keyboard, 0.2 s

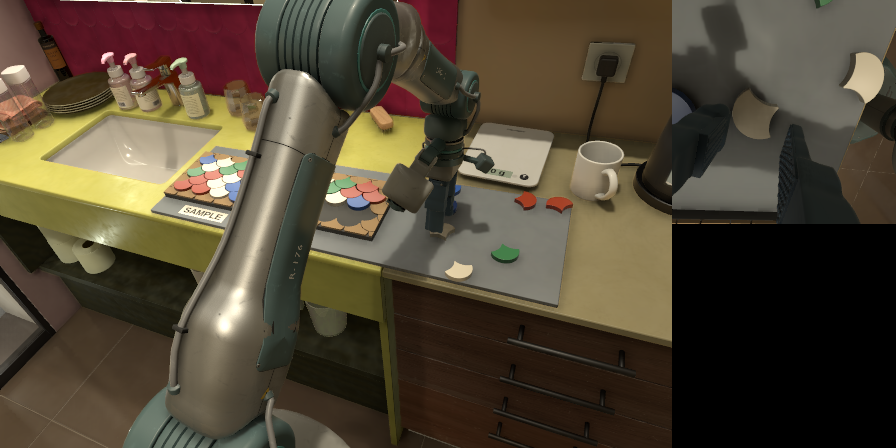R 112 627 674, -10 98 -16, -44 -19 -88, 44. Base. Camera 1500, -8 67 74, 99 12 0

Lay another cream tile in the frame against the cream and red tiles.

> d4 f3 s1 q2
